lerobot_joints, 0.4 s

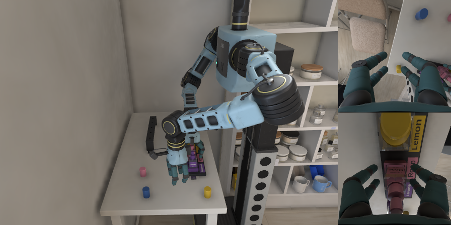R joints 33 3 -89 88 -147 86 89, 258 81 42, 0 1 -100, -100 5 0, 69, tips 18 -43 131, 19 42 131, -19 43 131, -19 -43 131. L joints 91 87 -120 122 -106 65 -40, 344 362 165, 0 0 -100, 20 -98 0, 30, tips 19 23 131, 19 -23 131, -19 -23 131, -19 22 131. Torso joints 896. Base. Camera 373 977 741, -2 -89 -46, -100 4 -4
{"right_j1.pos": 33.3, "right_j2.pos": 3.2, "right_j3.pos": -88.9, "right_j4.pos": 88.5, "right_j5.pos": -146.5, "right_j6.pos": 86.2, "right_j7.pos": 89.0, "right_grip.pos": 62, "right_thumb_x.pos": 18.4, "right_thumb_y.pos": -42.7, "right_thumb_z.pos": 131.0, "right_index_x.pos": 18.6, "right_index_y.pos": 42.2, "right_index_z.pos": 131.4, "right_middle_x.pos": -18.6, "right_middle_y.pos": 42.9, "right_middle_z.pos": 131.3, "right_ring_x.pos": -18.6, "right_ring_y.pos": -42.9, "right_ring_z.pos": 131.2, "left_j1.pos": 90.5, "left_j2.pos": 86.7, "left_j3.pos": -119.7, "left_j4.pos": 121.5, "left_j5.pos": -106.1, "left_j6.pos": 65.5, "left_j7.pos": -40.2, "left_grip.pos": 27, "left_thumb_x.pos": 18.5, "left_thumb_y.pos": 23.4, "left_thumb_z.pos": 130.8, "left_index_x.pos": 18.6, "left_index_y.pos": -22.9, "left_index_z.pos": 131.4, "left_middle_x.pos": -18.6, "left_middle_y.pos": -22.6, "left_middle_z.pos": 130.7, "left_ring_x.pos": -18.6, "left_ring_y.pos": 22.5, "left_ring_z.pos": 130.7, "t1.pos": 895.6, "forward.pos": 0.0, "left.pos": 0.0, "turn_left.pos": 0.0}

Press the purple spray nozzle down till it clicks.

{"right_j1.pos": 39.7, "right_j2.pos": 4.4, "right_j3.pos": -87.1, "right_j4.pos": 100.5, "right_j5.pos": -139.8, "right_j6.pos": 96.3, "right_j7.pos": 94.3, "right_grip.pos": 62, "right_thumb_x.pos": 18.4, "right_thumb_y.pos": -42.4, "right_thumb_z.pos": 130.9, "right_index_x.pos": 18.6, "right_index_y.pos": 42.6, "right_index_z.pos": 131.4, "right_middle_x.pos": -18.6, "right_middle_y.pos": 43.2, "right_middle_z.pos": 131.2, "right_ring_x.pos": -18.6, "right_ring_y.pos": -43.4, "right_ring_z.pos": 131.1, "left_j1.pos": 89.3, "left_j2.pos": 83.6, "left_j3.pos": -119.9, "left_j4.pos": 128.9, "left_j5.pos": -110.3, "left_j6.pos": 66.9, "left_j7.pos": -15.2, "left_grip.pos": 62, "left_thumb_x.pos": 18.5, "left_thumb_y.pos": 43.2, "left_thumb_z.pos": 131.0, "left_index_x.pos": 18.6, "left_index_y.pos": -42.7, "left_index_z.pos": 131.3, "left_middle_x.pos": -18.6, "left_middle_y.pos": -42.0, "left_middle_z.pos": 130.7, "left_ring_x.pos": -18.6, "left_ring_y.pos": 43.5, "left_ring_z.pos": 130.8, "t1.pos": 895.6, "forward.pos": -0.2, "left.pos": 0.2, "turn_left.pos": 0.0}
